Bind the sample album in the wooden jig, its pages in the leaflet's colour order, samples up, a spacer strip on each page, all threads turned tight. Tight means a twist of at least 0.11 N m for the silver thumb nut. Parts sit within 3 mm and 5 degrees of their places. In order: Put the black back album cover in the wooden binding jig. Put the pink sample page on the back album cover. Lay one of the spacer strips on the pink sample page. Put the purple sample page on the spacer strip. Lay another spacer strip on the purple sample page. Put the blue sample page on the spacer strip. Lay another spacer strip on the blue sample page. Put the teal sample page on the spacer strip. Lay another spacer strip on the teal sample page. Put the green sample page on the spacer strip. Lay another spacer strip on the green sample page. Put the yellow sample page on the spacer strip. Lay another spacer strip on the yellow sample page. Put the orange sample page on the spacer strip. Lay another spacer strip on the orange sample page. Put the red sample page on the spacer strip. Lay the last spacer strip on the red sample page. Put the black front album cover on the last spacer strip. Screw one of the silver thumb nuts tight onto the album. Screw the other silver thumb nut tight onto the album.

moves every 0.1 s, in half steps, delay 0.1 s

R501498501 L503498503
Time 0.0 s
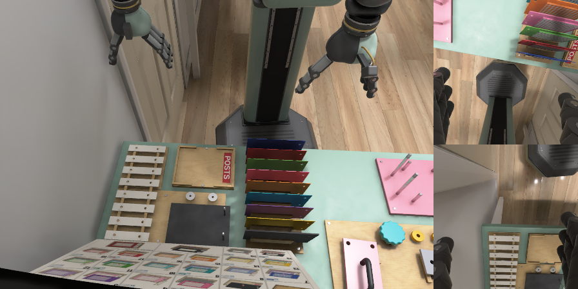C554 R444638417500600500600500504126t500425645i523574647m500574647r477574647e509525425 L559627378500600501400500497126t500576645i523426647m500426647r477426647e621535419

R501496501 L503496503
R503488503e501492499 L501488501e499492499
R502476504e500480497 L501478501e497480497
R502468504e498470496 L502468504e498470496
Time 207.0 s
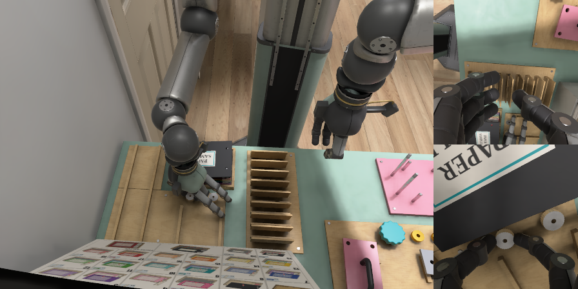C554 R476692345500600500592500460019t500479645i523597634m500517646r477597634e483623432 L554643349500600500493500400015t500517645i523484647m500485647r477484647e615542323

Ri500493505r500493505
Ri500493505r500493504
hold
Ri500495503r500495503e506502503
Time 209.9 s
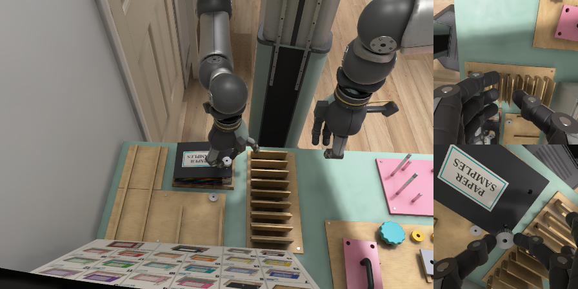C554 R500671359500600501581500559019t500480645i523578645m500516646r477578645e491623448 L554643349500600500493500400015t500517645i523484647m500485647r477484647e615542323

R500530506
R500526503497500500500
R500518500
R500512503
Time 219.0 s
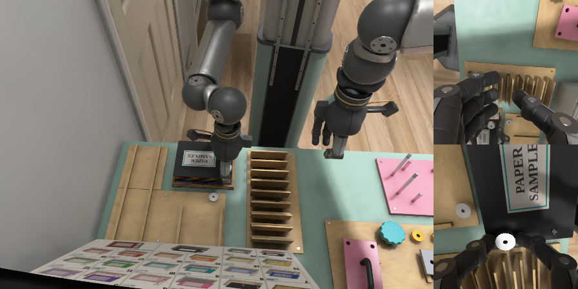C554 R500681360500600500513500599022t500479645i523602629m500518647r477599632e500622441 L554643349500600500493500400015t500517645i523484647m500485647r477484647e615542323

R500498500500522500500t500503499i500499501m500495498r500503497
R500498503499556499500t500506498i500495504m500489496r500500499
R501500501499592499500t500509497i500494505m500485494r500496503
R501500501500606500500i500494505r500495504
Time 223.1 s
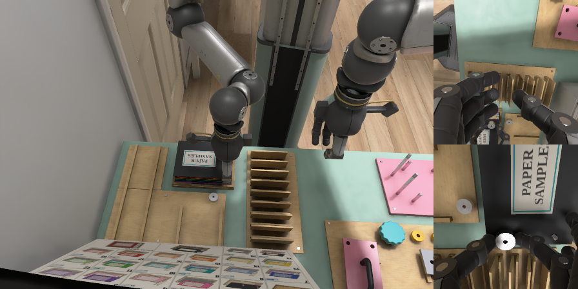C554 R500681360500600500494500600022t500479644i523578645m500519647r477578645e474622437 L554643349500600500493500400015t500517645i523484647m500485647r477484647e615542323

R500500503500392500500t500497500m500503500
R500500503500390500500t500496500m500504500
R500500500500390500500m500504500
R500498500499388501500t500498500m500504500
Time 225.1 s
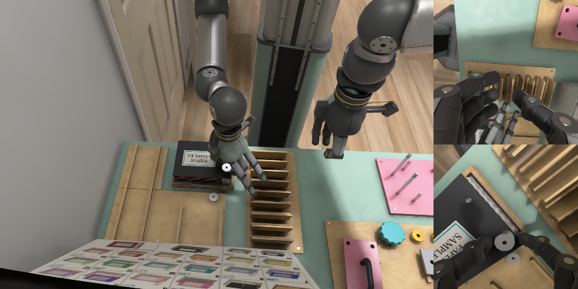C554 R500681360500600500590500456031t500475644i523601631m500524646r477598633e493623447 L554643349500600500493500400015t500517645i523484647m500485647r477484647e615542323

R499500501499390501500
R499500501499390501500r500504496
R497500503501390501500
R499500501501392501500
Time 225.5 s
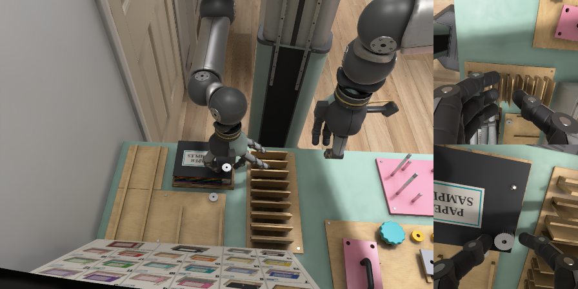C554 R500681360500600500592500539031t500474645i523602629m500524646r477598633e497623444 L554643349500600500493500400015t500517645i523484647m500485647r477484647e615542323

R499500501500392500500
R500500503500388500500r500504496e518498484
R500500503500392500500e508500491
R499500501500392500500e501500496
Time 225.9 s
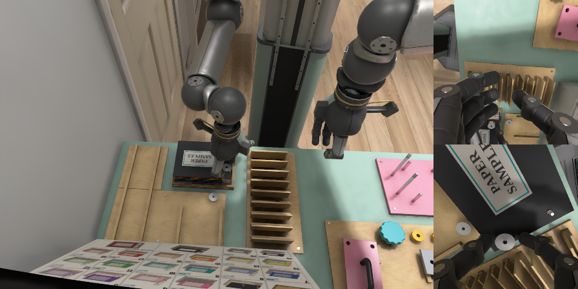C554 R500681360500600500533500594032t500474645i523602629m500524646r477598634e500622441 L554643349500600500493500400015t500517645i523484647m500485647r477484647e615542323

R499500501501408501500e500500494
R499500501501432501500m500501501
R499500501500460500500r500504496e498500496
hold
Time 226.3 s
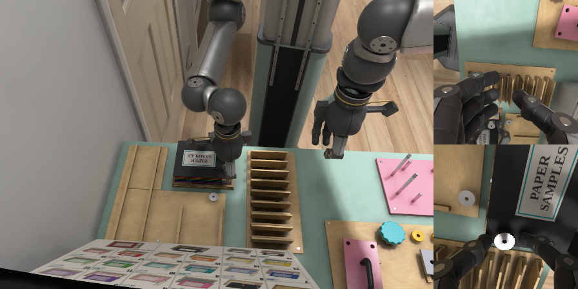C554 R500681360500600500472499596032t500473645i523602629m500523646r477597634e501622440 L554643349500600500493500400015t500517645i523484647m500485647r477484647e615542323

Rt500501499
hold
Rm500499500r500505495
R499498501500508500500m500495500
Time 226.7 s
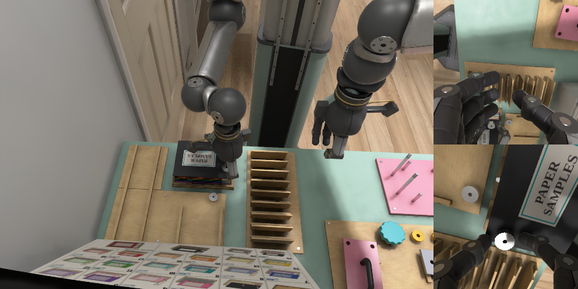C554 R500681360500600501469499595031t500474645i523602629m500523646r477597634e501622440 L554643349500600500493500400015t500517645i523484647m500485647r477484647e615542323

R499496501500512500500
R500496500499512499500m500495500
R501498501497510500500m500495500
R500498503499510501500t500502500m500496499
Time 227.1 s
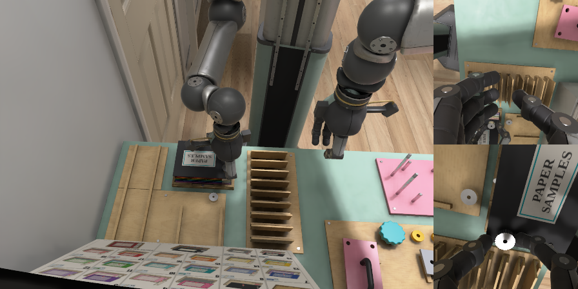C554 R500681360500600500477500597027t500474645i523602629m500519647r477598634e500622441 L554643349500600500493500400015t500517645i523484647m500485647r477484647e615542323

R499498501500510500500t500506499i500497503m500491497r500503498
R500500500500514500500t500510497i500494505m500486494r500499501
R501500501500524500500i500494505r500495503
R501498501499556499500t500508498i500494505m500486495r500493505
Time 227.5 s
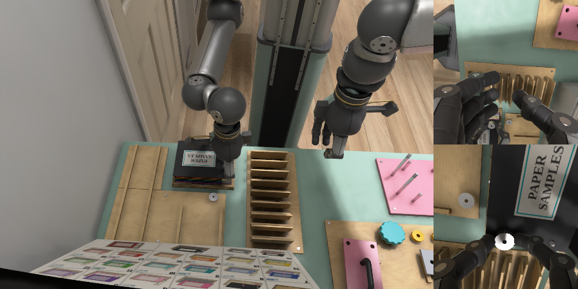C554 R499681360499600500490500599020t500479644i523598633m500516646r477597634e499622441 L554643349500600500493500400015t500517645i523484647m500485647r477484647e615542323

R501498501499590499500i500494505r500494505
R500498500500606500500i500493505r500493504
R501498501500610500500i500493505m500486495r500493504
R501498501499608499500i500493504r500494504
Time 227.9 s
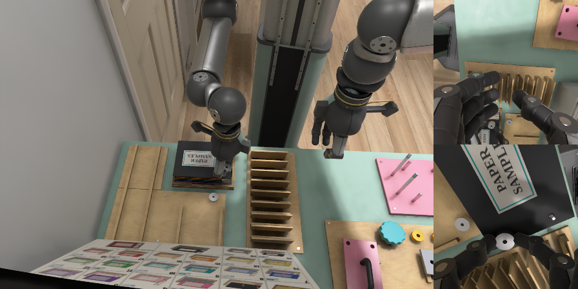C554 R500681360500600500560500580019t500479644i523591639m500516646r477588640e495623445 L554643349500600500493500400015t500517645i523484647m500485647r477484647e615542323

R500498500499610499500i500493504r500493504
R500498500500608500500
R500498500500610500500i500494503r500497502
R500498500500610500500i500495503r500498501
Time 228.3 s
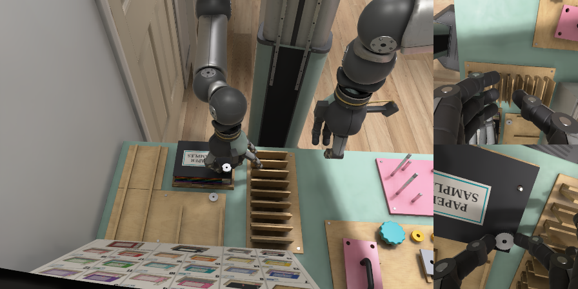C554 R500681360500600501600500509019t500479644i523584642m500516646r477582644e491623448 L554643349500600500493500400015t500517645i523484647m500485647r477484647e615542323

R500498500499610499500
R500498500499608499500i500496502r500499500
R500498500500608500500i500498500r500499500
R499498499500608500500
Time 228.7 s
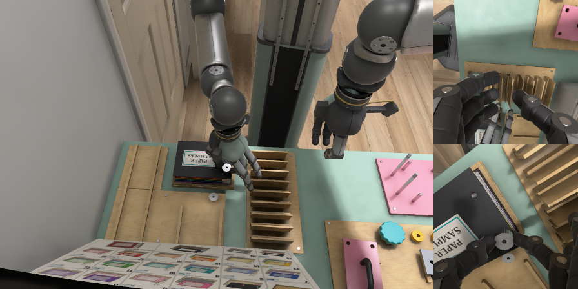C554 R500681359500600500573500432019t500479644i523579645m500516646r477581644e487623449 L554643349500600500493500400015t500517645i523484647m500485647r477484647e615542323

R497500500500608500500i500499500r500498501
R499498501500608500500
R499498501500608500500
R499500501500608500500
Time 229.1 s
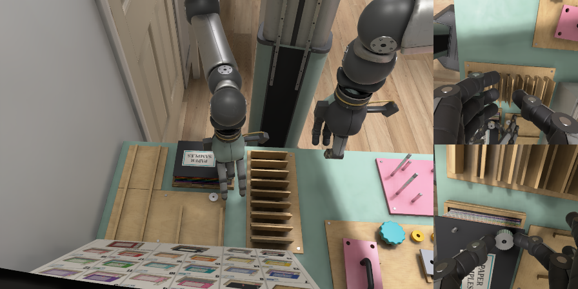C554 R500681359500600501499501400019t500479644i523578645m500516646r477579645e483623447 L554643349500600500493500400015t500517645i523484647m500485647r477484647e615542323

R499500501500610500500
R499498501500608500500
R500498503500608500500
R500500503500608500500
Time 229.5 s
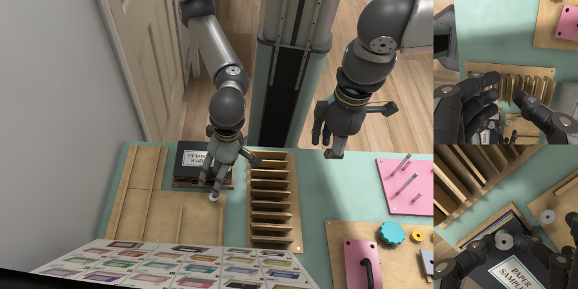C554 R500681359500600501424501435019t500479644i523578645m500516646r477579645e480623445 L554643349500600500493500400015t500517645i523484647m500485647r477484647e615542323

R499498501499606501500
R500498503500610500500
R500500503500610500500
R500500503500610500500
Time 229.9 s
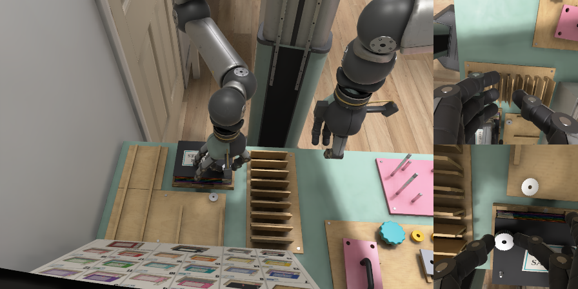C554 R499681359500600500401500512019t500479644i523578645m500516646r477579645e477623441 L554643349500600500493500400015t500517645i523484647m500485647r477484647e615542323

R500498503500608500500
R500498503500608500500
R501500501500606500500e494498483
R501500501500590500500
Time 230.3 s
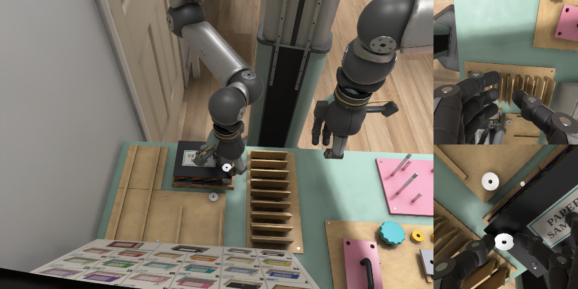C554 R499681360500600500441500581019t500479644i523578645m500516646r477579645e474622436 L554643349500600500493500400015t500517645i523484647m500485647r477484647e615542323

R501498501500570500500e504500498
R500498500500538500500
hold
hold
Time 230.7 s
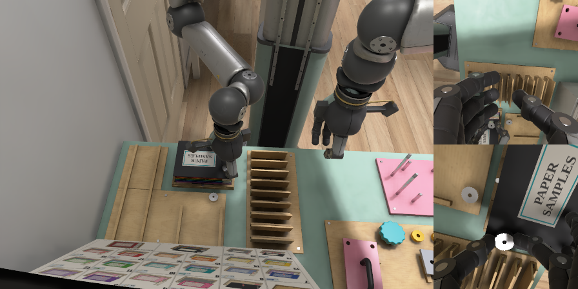C554 R499681360500600500470500596019t500479644i523578645m500516646r477579645e474622436 L554643349500600500493500400015t500517645i523484647m500485647r477484647e615542323

R500498500500500500500
hold
Rt500505498m500490496r500499500
Rt500502499m500497499r500499500
R500496500t500499500m500501500r500501500
Rr500501500
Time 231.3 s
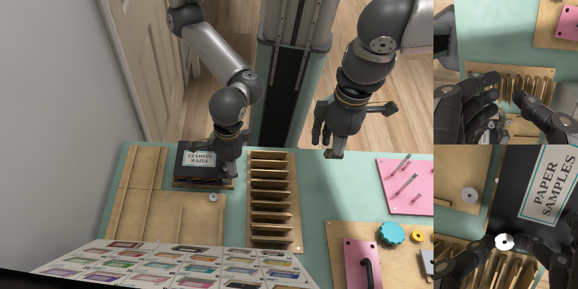C554 R499681360500600501471499596021t500479644i523578645m500517646r477578645e474622436 L554643349500600500493500400015t500517645i523484647m500485647r477484647e615542323

R500498500499492499500t500499500
R499500501500452500500t500498500m500500499
R499500501499412501500t500496500m500502499
R500500503500392500500t500497500
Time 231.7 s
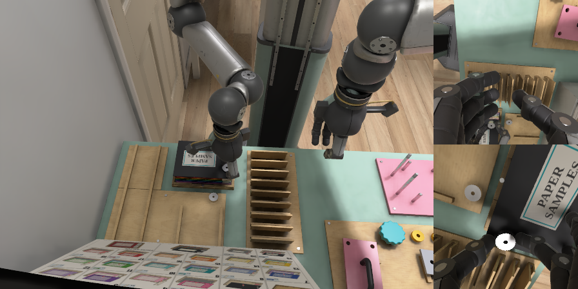C554 R499681359500600500448500586024t500477644i523578645m500519646r477579645e476622439 L554643349500600500493500400015t500517645i523484647m500485647r477484647e615542323

R501500501500388500500t500499500i500502499r500501499
R500498500499390501500i500512494m500504501r500512493
R500498500499390501500t500500501i500514492r500517489
R500500503500392500500t500499501i500514492r500517489
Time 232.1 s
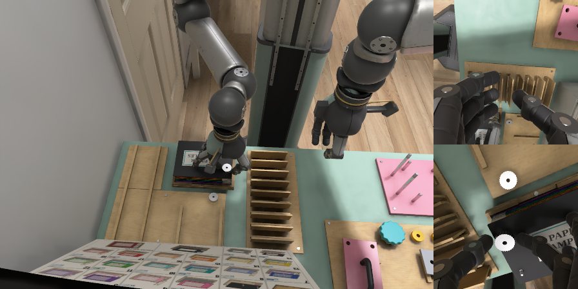C554 R499681359499600500402499518029t500475644i523584642m500522646r477584642e478623443 L554643349500600500493500400015t500517645i523484647m500485647r477484647e615542323

R501498501500390500500i500513491r500513491
R501498501500390500500i500510492r500508494
R501498501500392500500i500508494m500501500r500505496
R501500501500392500500i500505496
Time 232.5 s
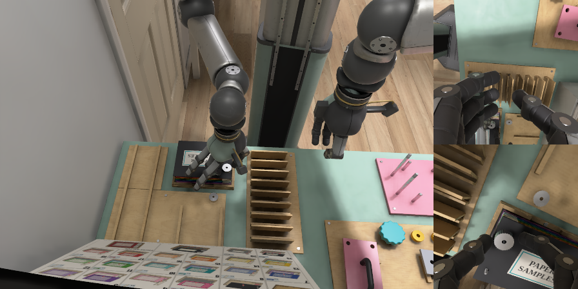C554 R499681359499600500421500439031t500474645i523598633m500523647r477600632e482623447 L554643349500600500493500400015t500517645i523484647m500485647r477484647e615542323

R501500501500390500500r500502498
R500498503500390500500
R500498503500388500500i500501499
R502500504500390500500
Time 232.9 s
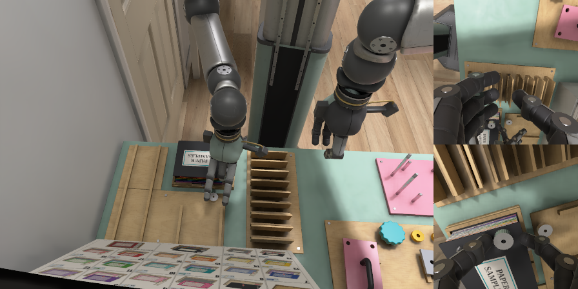C554 R500681359500600500494500400032t500474645i523600631m500524647r477602630e486623448 L554643349500600500493500400015t500517645i523484647m500485647r477484647e615542323

R500500503500392500500i500503497
R500498503500390500500
R500500503500390500500
R500500503500390500500i500503497
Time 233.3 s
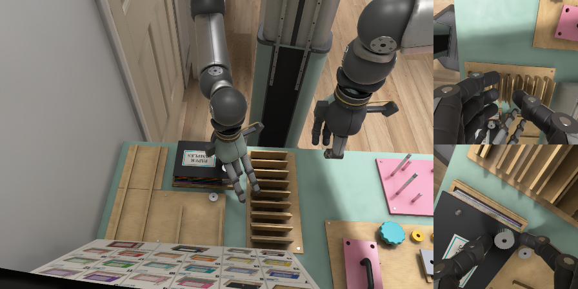C554 R500681359500600500571500429032t500474645i523600631m500524647r477602629e490623448 L554643349500600500493500400015t500517645i523484647m500485647r477484647e615542323

R500500503500392500500
R500500503500392500500
R500500503500390500500i500502498
R499500501500390500500
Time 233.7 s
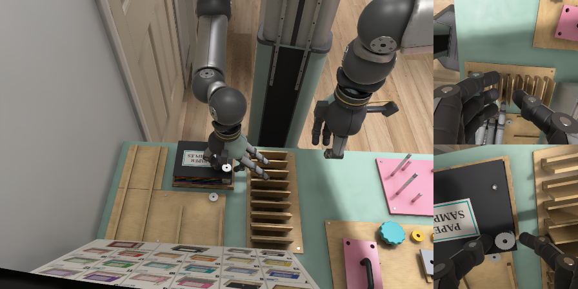C554 R500681360500600500600500505032t500474645i523600631m500524647r477602629e494623446 L554643349500600500493500400015t500517645i523484647m500485647r477484647e615542323

R499500501500390500500
R499500501500392500500
R497500503499390501500
R499500501500388500500
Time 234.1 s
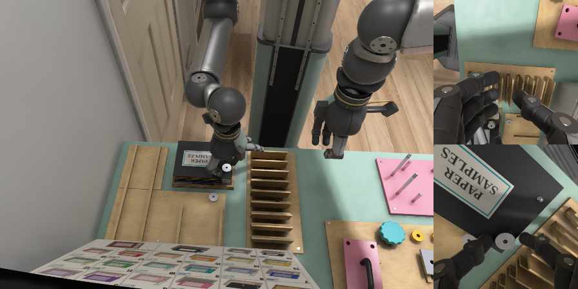C554 R500681360500600500563500578032t500474645i523599632m500524647r477602629e498622442 L554643349500600500493500400015t500517645i523484647m500485647r477484647e615542323

R499500501501392501500e514500486
R500498500500392500500e500502497
R497498503500392500500
R499500501499408501500i500504496e500500492
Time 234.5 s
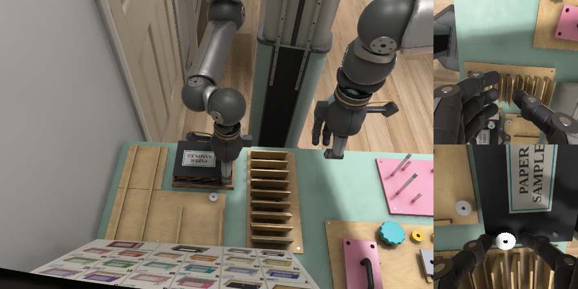C554 R499681360500600500484500599032t500474645i523599632m500524646r477602629e501622440 L554643349500600500493500400015t500517645i523484647m500485647r477484647e615542323

R500500500499430501500
R499498501500462500500
hold
R500500503500498500500
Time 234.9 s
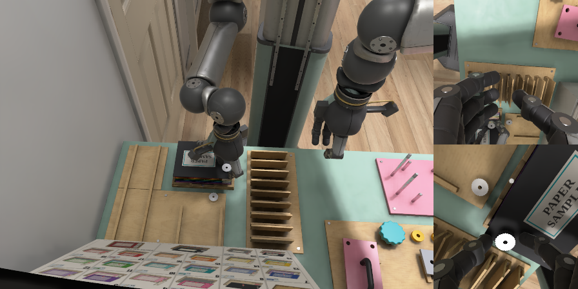C554 R499681359500600500444500583032t500474645i523599632m500524646r477602629e502622439 L554643349500600500493500400015t500517645i523484647m500485647r477484647e615542323

hold
R500498503500502500500t500502500i500503497m500499500
R500498503500506500500t500506500m500495500
R502496504500510500500
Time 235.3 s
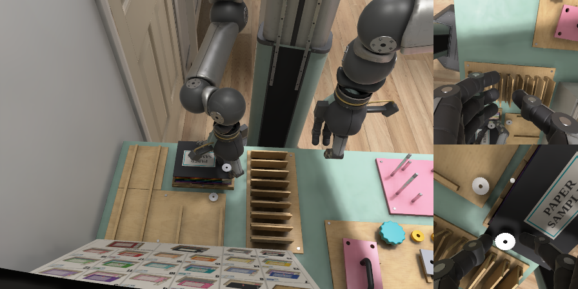C554 R499681360500600500445500584029t500476645i523599632m500523646r477602629e502622439 L554643349500600500493500400015t500517645i523484647m500485647r477484647e615542323

R502496504500512500500t500506500m500495500
R500498503500512500500t500501500m500495500
R499498501500510500500t500502499m500499500
R499498501500510500500t500505498i500503497m500494498r500499501
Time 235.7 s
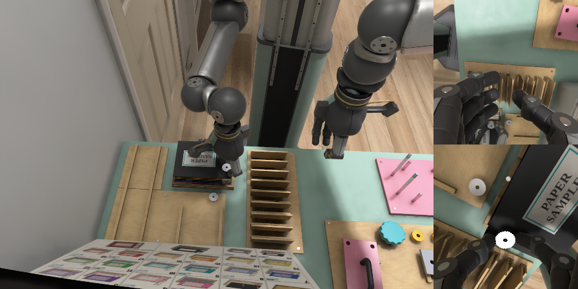C554 R500681360500600500452500588023t500478645i523599633m500519647r477602629e502622440 L554643349500600500493500400015t500517645i523484647m500485647r477484647e615542323

R499500501500512500500t500509497i500499500m500489496r500495504
R499500501500522500500t500511496i500496503m500486494r500494505
R500498503500556500500i500495504m500487495r500494505
R500498503500592500500i500496503m500487495r500494505
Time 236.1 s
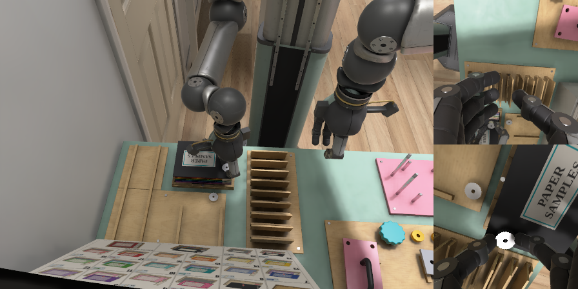C554 R500681360500600501475499597020t500480645i523592638m500517646r477597634e501622441 L554643349500600500493500400015t500517645i523484647m500485647r477484647e615542323

R500498503497606500500i500498502r500493505
R500498503497608500500t500510497i500498501r500493505
R500498503500610500500r500493504
R500498503500610500500i500498501r500493504
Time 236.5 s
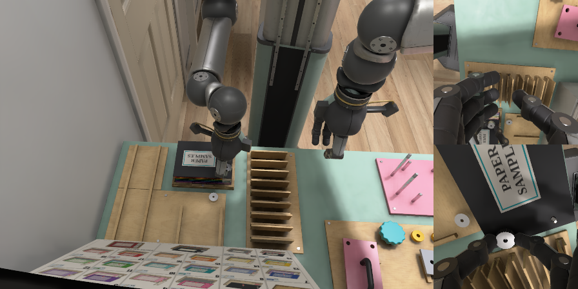C554 R500681360500600500553500585019t500480645i523589640m500518646r477590639e495623445 L554643349500600500493500400015t500517645i523484647m500485647r477484647e615542323

R501498501499610499500i500496502r500493504
R501498501499608499500i500495503r500493504
R501498501499608499500i500495503r500493504
R500498503500610500500i500495502
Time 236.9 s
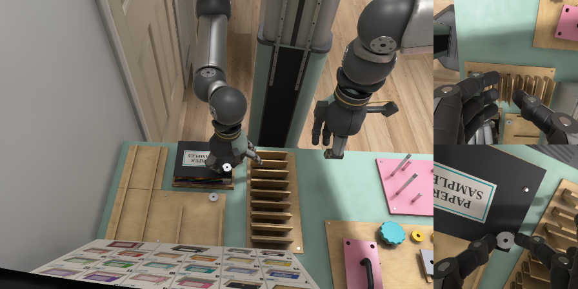C554 R500681360500600500598500517019t500480645i523585642m500518646r477582643e491623448 L554643349500600500493500400015t500517645i523484647m500485647r477484647e615542323

R501498501500610500500
R500498500499608499500
R500498500499608499500i500496502r500499500
R500498500500610500500
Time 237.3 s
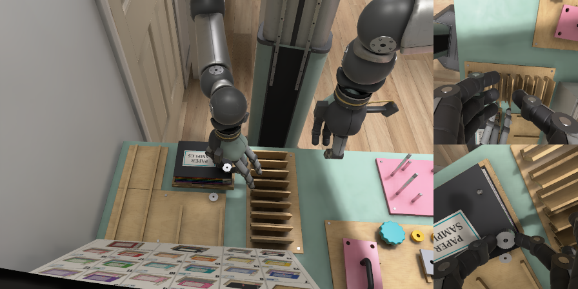C554 R500681360500600500579500439019t500480645i523581644m500518646r477579645e487623449 L554643349500600500493500400015t500517645i523484647m500485647r477484647e615542323

R500498500500610500500
R500498500500610500500
R500498500499608499500
R500498500499608499500
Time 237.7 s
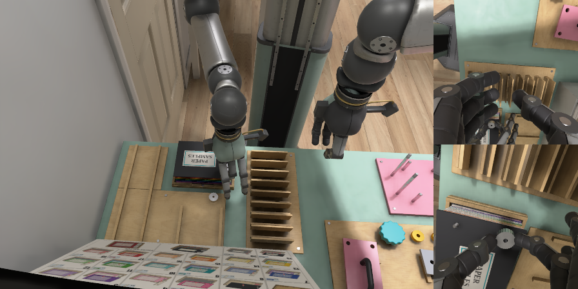C554 R500681360500600500506500400019t500480645i523578645m500517646r477578645e483623448 L554643349500600500493500400015t500517645i523484647m500485647r477484647e615542323

R499498501500606500500
R499498501500610500500
R497498500500610500500e481498476
R499498501500608500500
